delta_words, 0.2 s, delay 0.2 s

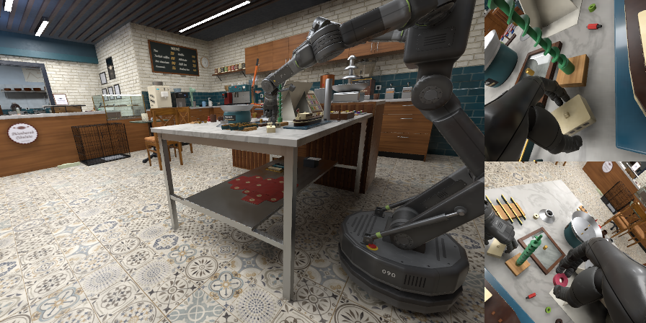R 328 -179 1258, 0 100 -1, -93 0 37, 17, tips 15 27 125, 24 58 126, 6 61 125, -10 43 56, -22 42 51. L 165 107 1142, 0 100 0, -11 0 -99, 60, tips 15 -8 125, 24 -82 125, 6 -83 125, -10 -40 66, -22 -39 59. Base. Camera 934, -1 27 96, 100 4 0

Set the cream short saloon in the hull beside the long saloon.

R right 0 close 15t502512497i499493498m500495498r500500500l500500500 L down 6 tipaway 0 close 13t500494500i500508500m500508500r500500500l500500500 B500500500
